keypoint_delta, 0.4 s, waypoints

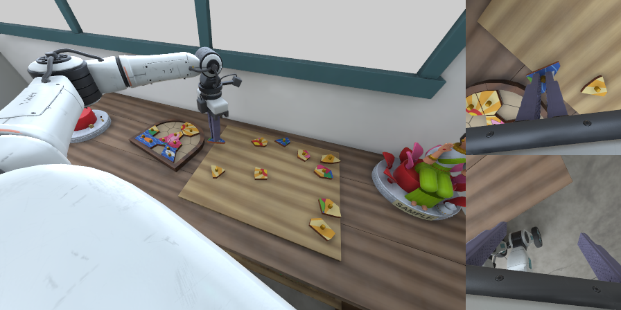R 443 311 -88, 0 100 0, 49 0 -87, 128. L -65 424 492, 0 100 0, 51 0 -86, 10. Base. Head 36 47. Camera 495, 0 73 68, 100 0 0

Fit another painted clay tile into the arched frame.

L472491489490500501508500499 B500500500 E500500
